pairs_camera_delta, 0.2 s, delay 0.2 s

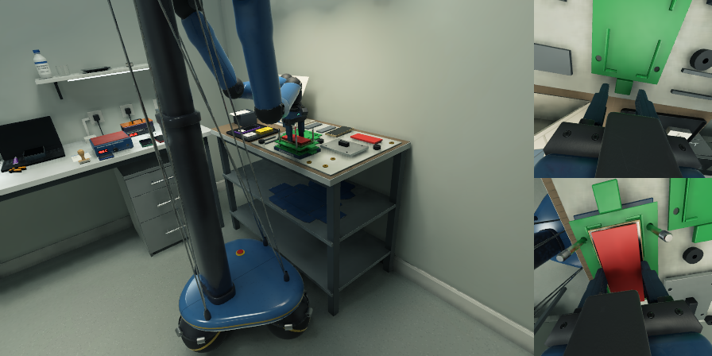R 131 -188 1351, 10 89 44, 81 -33 48, 57. L 120 -293 1606, 10 89 44, -81 33 -49, 46. Base. Camera 1296, -10 -89 -44

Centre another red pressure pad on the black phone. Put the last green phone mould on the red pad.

R: position x=+0 y=+2 z=+1 grip=+15 | L: position x=+0 y=+0 z=+0 rotation rx=+0.0 ry=+0.0 rz=-0.1
